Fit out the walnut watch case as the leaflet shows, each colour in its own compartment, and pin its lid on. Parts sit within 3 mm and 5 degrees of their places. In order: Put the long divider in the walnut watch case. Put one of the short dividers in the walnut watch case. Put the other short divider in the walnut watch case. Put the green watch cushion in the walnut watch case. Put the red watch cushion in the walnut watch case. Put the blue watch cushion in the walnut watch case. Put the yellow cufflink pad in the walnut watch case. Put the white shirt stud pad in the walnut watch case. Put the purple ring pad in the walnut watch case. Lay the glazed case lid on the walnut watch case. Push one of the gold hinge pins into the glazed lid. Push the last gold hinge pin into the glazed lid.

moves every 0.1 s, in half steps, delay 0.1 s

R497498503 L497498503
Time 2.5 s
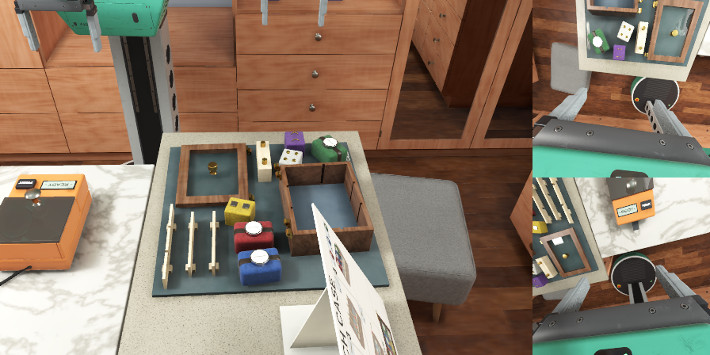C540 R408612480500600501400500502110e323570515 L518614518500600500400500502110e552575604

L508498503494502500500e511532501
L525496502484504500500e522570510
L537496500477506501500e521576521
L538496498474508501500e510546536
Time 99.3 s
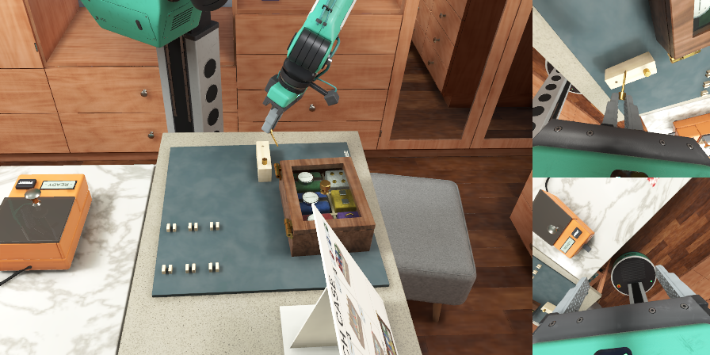C540 R358612487500600501415499553110e304570561 L506669495465594501451483414010e560578571

L506500489463534474500
L506500489460534479500
L504502489459536480500
L502502487456536483500e499506533
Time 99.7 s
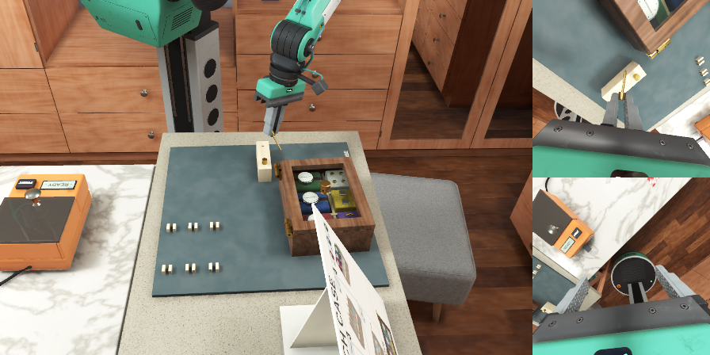C540 R358612487500600501415499553110e304570561 L507670492482597483428475436010e559575574

L501504486456534486500e502514538
L499506487455534491500e503524543
L498512489457534493500e506534543
L498524491462530496500e510548536
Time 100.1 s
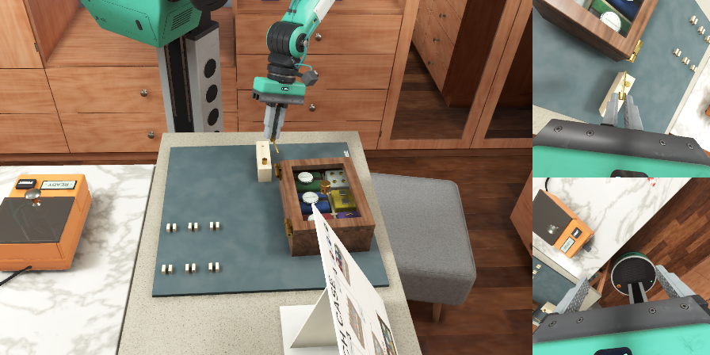C540 R359612487500600501415499553110e304570561 L508671489485589457412468465010e559577582

L498534494470522499500
L499524496483514499500
hold
L500498503500500500500
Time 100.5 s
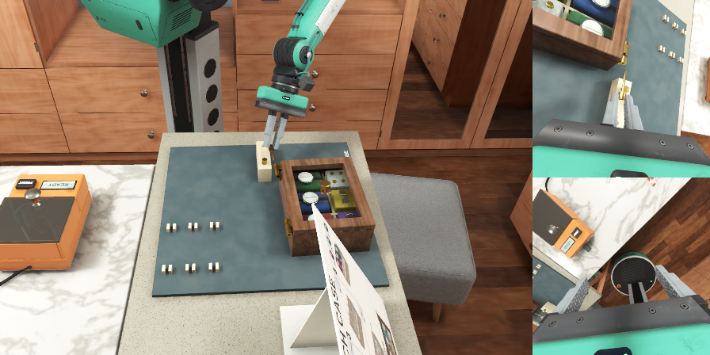C540 R359612487500600501415499553110e304570561 L507677487478578442407465488010e560587588

hold
hold
L500498503500500500508
L503500500
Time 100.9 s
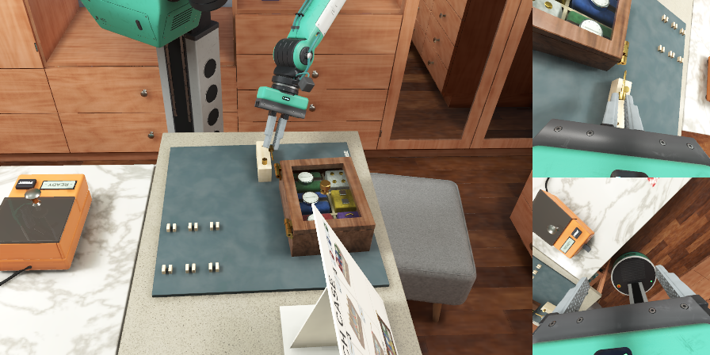C540 R358612487500600501415499553110e304570561 L507677487478578442407465488010e560586588

L506502498
L506502495
L506500495
L505500493
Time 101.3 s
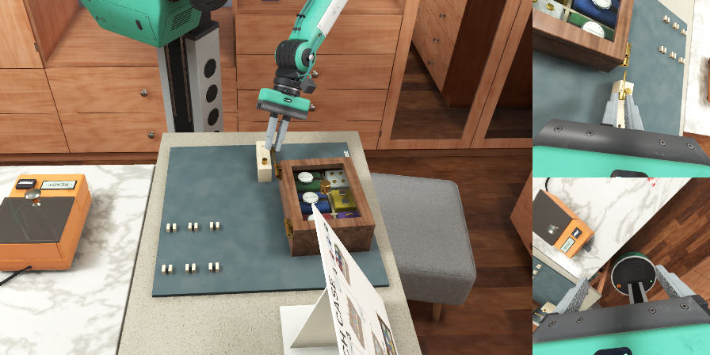C540 R359612487500600501415499553110e304570561 L508678486478578442407465488011e561586586

L503498492
L501498492499500498500
L501498492
L501498492
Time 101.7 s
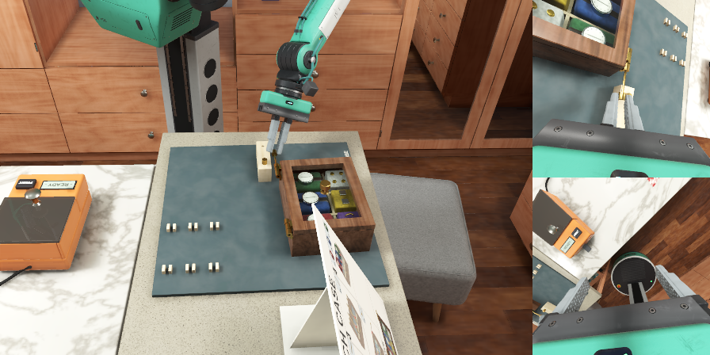C540 R359612487500600501415499553110e304570561 L509678484478578442407465488011e561586584

L501498492
L501498492
L501496492
L501496492
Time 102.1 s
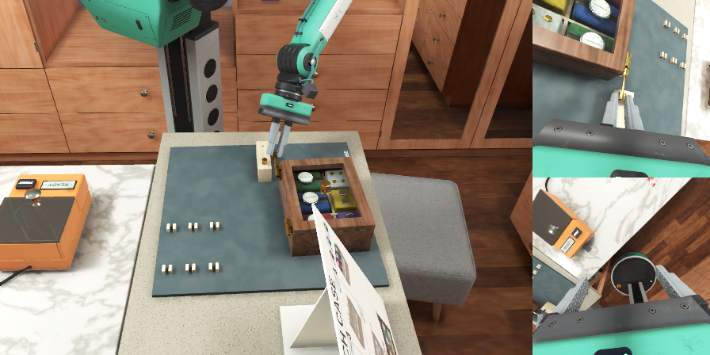C540 R359612487500600501415499553110e304570561 L510678482478578442407465489011e561587582

L501498492
L501498492
L502498490
L501498492
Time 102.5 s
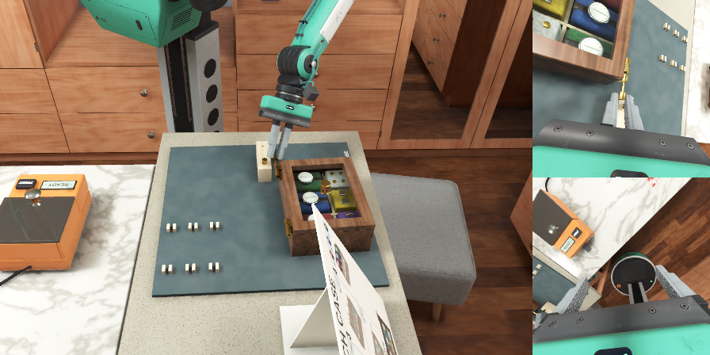C540 R359612487500600501415499553110e304570561 L510678479478578442407465489011e562587580

L501498492
L501498492
L501498492
L501496492
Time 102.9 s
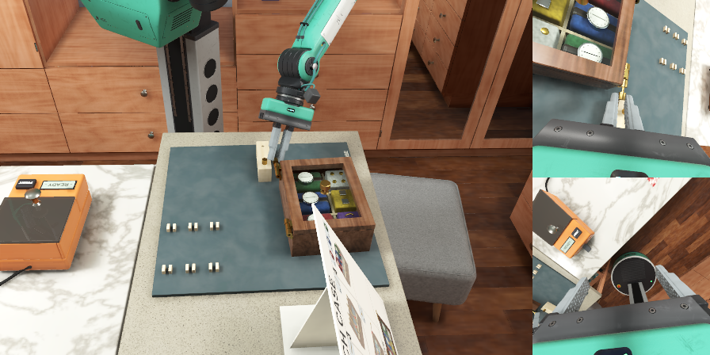C540 R359612487500600501415499553110e304570561 L510678477478578442407466489011e562587578

L502498490
L500498494
hold
hold
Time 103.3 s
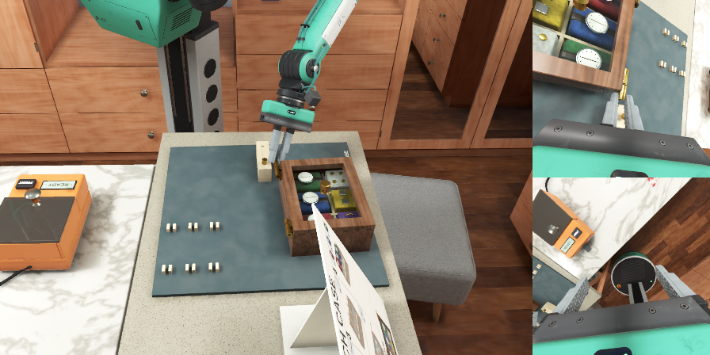C540 R358612487500600501415499553110e304570561 L510678475478578442407466489011e562587576

L500498503498500501511
hold
L500498503500500500500
hold
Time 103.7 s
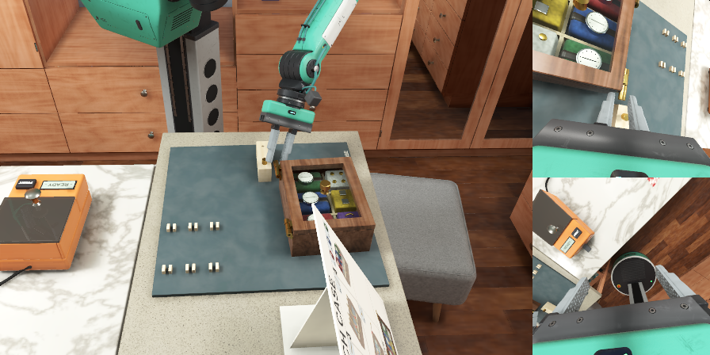C540 R359612487500600501415499553110e304570561 L510678475478578441407465489022e562587576

hold
hold
L503482524500500500504
L509468543499502496500
L525472537494514478500
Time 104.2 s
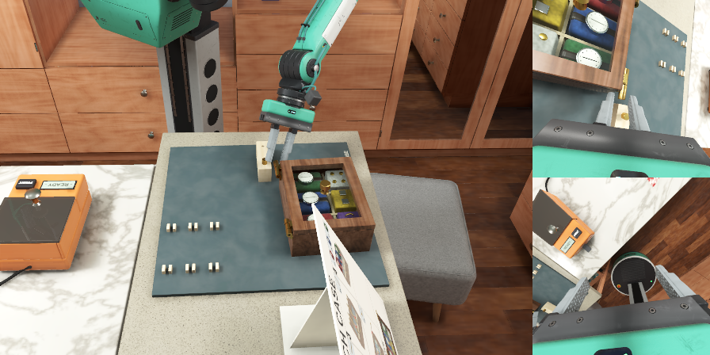C540 R359612486500600501415499553110e304570561 L511677476478578442407465489026e562585577

L540484515488526460500
L548492500486532448500
L550494496487534445500
L547490496487534445500e498500510
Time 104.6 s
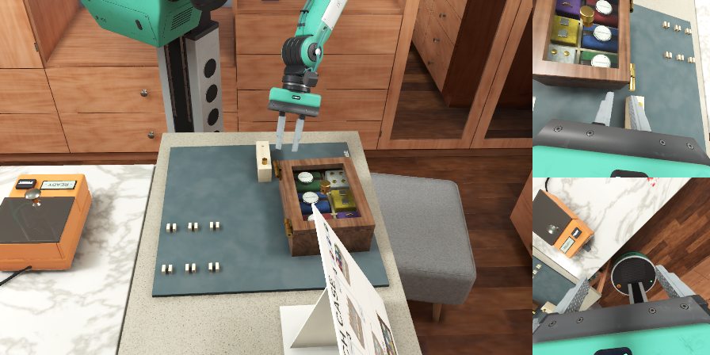C540 R358612487500600501415499553110e304570561 L518673481488579440401489505026e559579583

L546486497487532445500e501504513
L541482496487532445500e501506513
L537482494488532447500e501506510
L535480491488534447500
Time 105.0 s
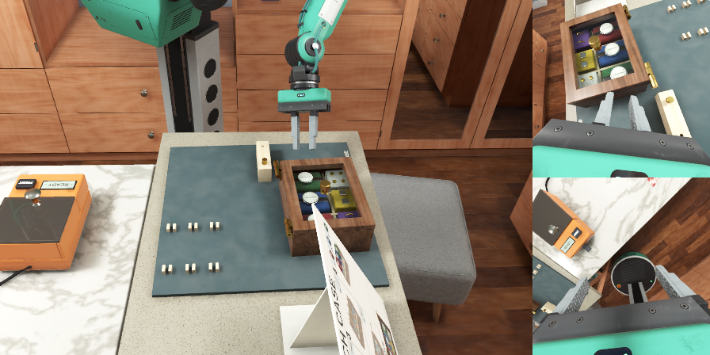C540 R359612487500600501415499553110e304570561 L528671479504575434409530528026e558578586

L532478491487534445500
L526476490485532447500
L519474491485534447500
L513474491486534448500
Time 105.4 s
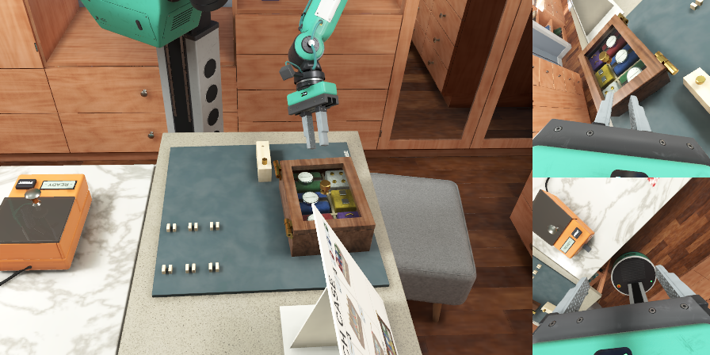C540 R359612487500600501415499553110e304570561 L534667477514565425436564543026e558580589

L508476491488534447500
L501478492486536448500
L495478494486536448500
L489480496486536448500
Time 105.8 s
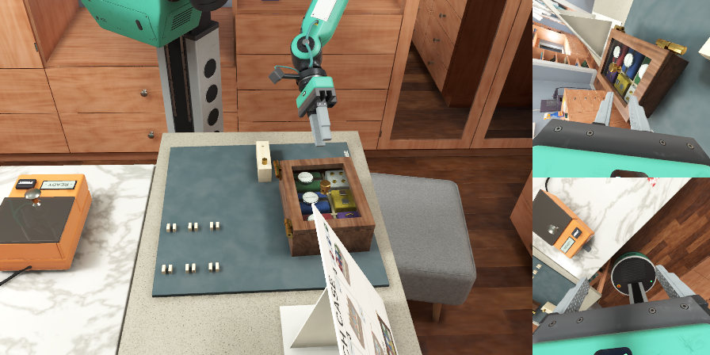C540 R358612487500600501415499553110e304570561 L536662475517552416478585548026e558582591

L483484499488536450500
L477488499488538450500
L474492501488538450500
L470496505488538450500
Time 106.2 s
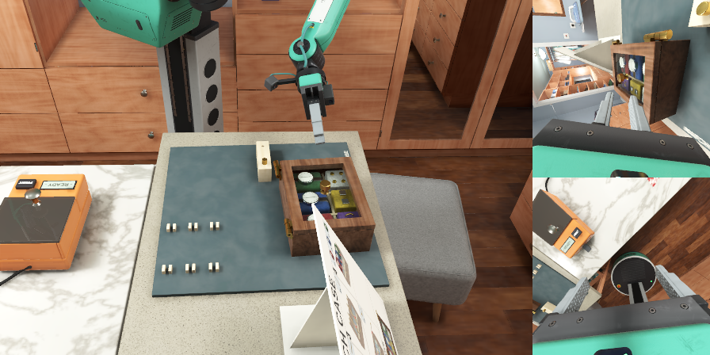C540 R359612487500600501415499553110e304570561 L533659474510539408524588540026e559586594

L465500509488540450500
L461506513489540451500e502512499
L461514516489540451500e504480475
L458520519489540451500e505456445
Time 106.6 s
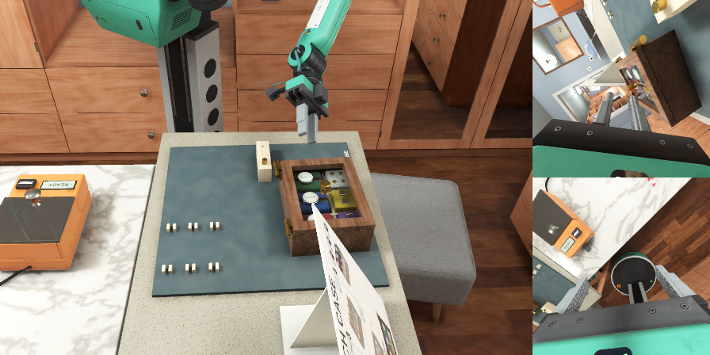C540 R359612487500600501415499553110e304570561 L526660475496530405564574521026e559590597

L456524523489540451500e502444424
L454530527489540451500e502440408
L457534530490540453500e501464422
L461534529490538455500
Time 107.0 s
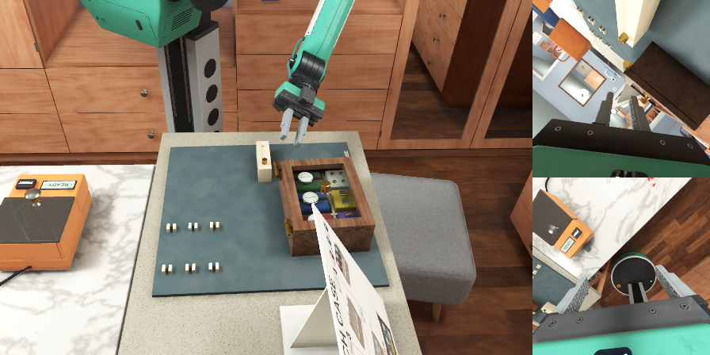C540 R358612487500600501415499553110e304570561 L517665478479528406588547494026e559580583

L467534529490534458500
L473530527491528465500
L477530525492524470500
L480530523495522473500
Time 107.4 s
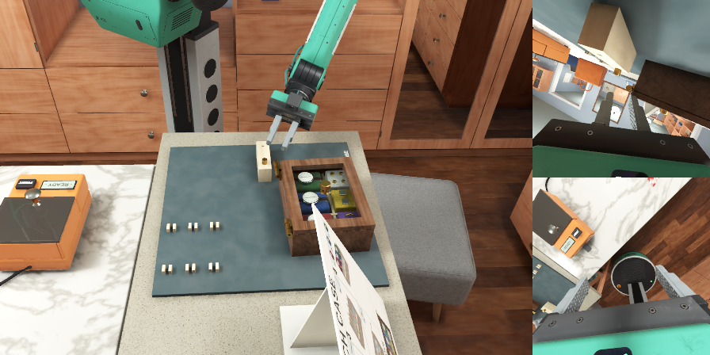C540 R359612487500600501415499553110e304570561 L510673484466531411594517470026e560579574

L483526520494518476500
L491516514497510487500
L497504505499504496500
hold
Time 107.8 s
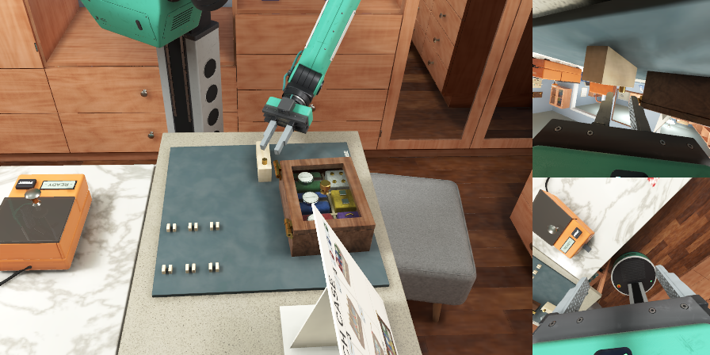C540 R358612487500600501415499553110e304570561 L507678487460534415591501458026e561580570

hold
L494502490499500498500
L490506477
L488508471
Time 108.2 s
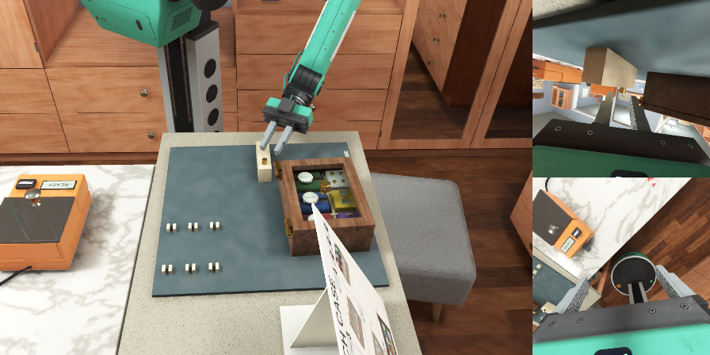C540 R358612487500600501415499553110e304570561 L507679486460534415591500457026e561581569

L489508475
L491504487
L495500497
hold
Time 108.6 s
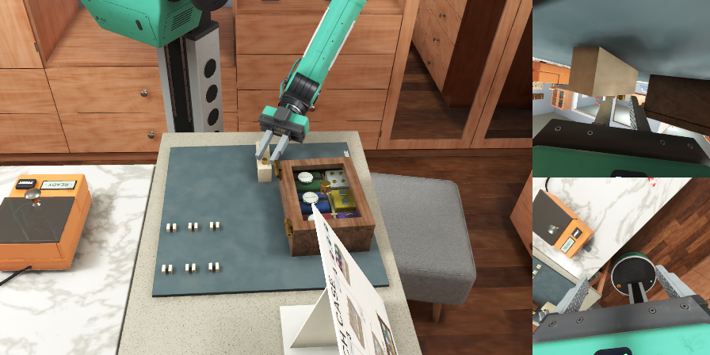C540 R359612486500600501415499553110e304570561 L505681481460534415590500457026e562584564

hold
L500498503500500500474
hold
hold
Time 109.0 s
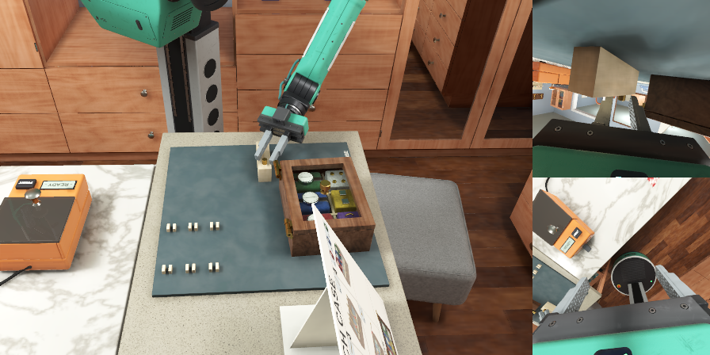C540 R359612487500600501415499553110e304570561 L504681481460534415590500457018e562585564

hold
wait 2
Le503510513
Le506520532
L501496502e506530543
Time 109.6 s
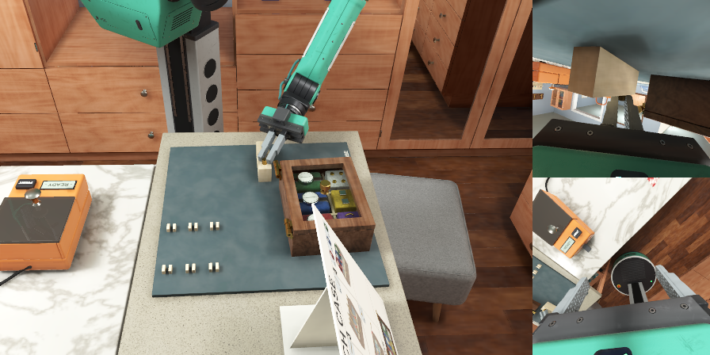C540 R359612487500600501415499553110e304570561 L504681481460534415590500457011e562585565

Le505532549
Le504538550
Le504536550
L500486503e500520543
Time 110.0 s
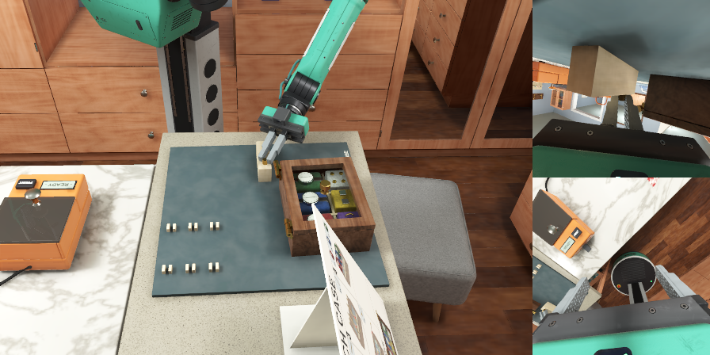C540 R359612487500600501415499553110e304570561 L504681480460534415590500457011e563592576

L500466503e494502542
L498448501e491486545
L500436503499500498500e487472540
L504426486497502503500e489460518
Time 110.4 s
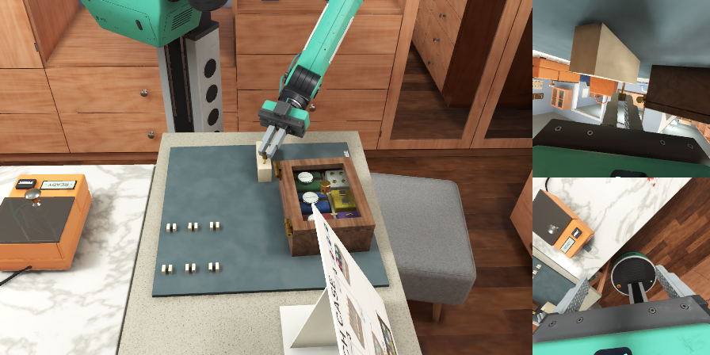C540 R359612487500600501415499553110e304570561 L504675480460534415590500457011e562593585

L513420457494504508500
L526426427495504512500
L540444409498502510500
L549462401502496506500
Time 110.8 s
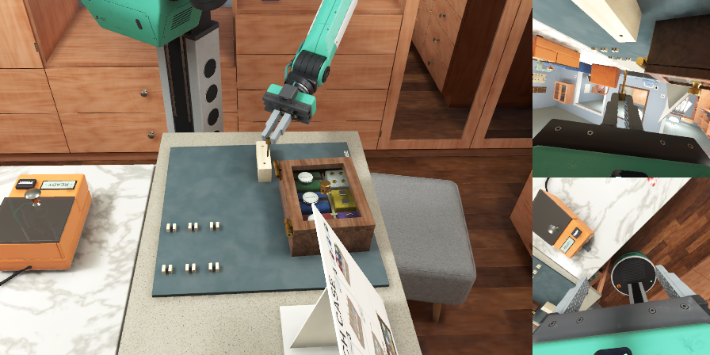C540 R358612487500600501415499553110e304570561 L507659472457530415589503455011e560583583

L555472399507490499500e501490435
L547482414509488495500e503504449
L531490438512488492500
L518496457511488491500
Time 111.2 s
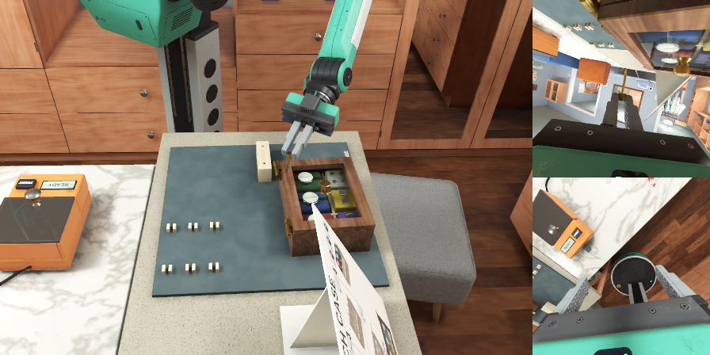C540 R359612486500600501415499553110e304570561 L518654451460534415591506459011e560579569

L511496467512490489500e521576511
L512494465511490491500
L517496461512488489500e517588495
L512504450522482483500e510574457
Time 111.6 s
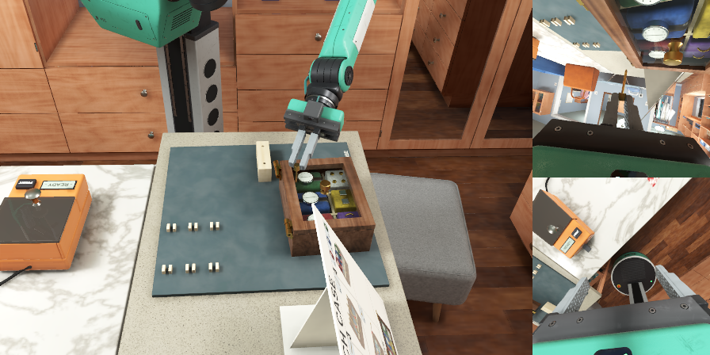C540 R358612487500600501415499553110e304570561 L521653443469544416594503467011e564591570

L509508434533472474500
L502508429539466469500
L496512437540466467500
L492514448542468469500
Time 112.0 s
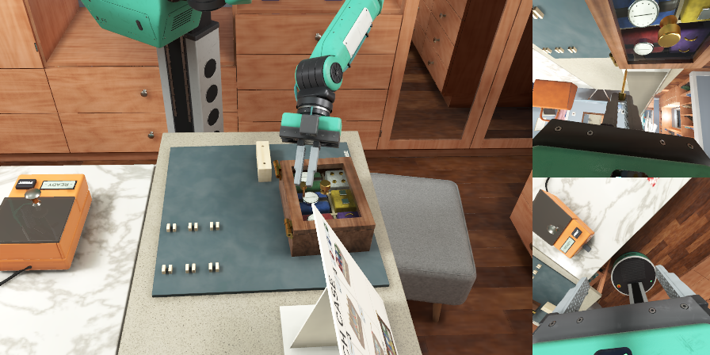C540 R359612487500600501415499553110e304570561 L523655430491564424598494483011e564602555

L490516455540468470500
L487516461543468470500
L484518464544468472500
L484518469546468473500
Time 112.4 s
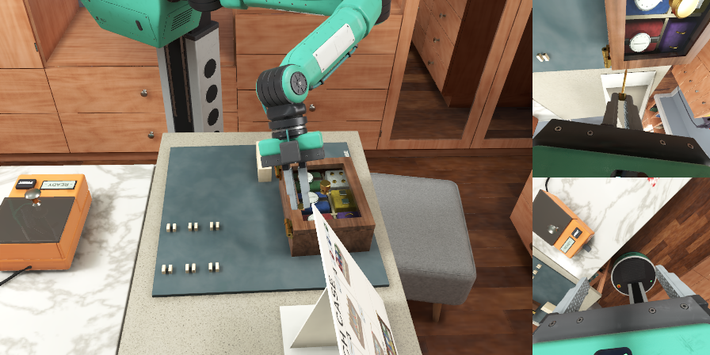C540 R359612487500600501415499553110e304570561 L522658419521583448597475500011e557605527

L483518472546468473500
L485518474547468475500e402536376
L485518476548468476500e391528385
L486518478548470476500e380524390
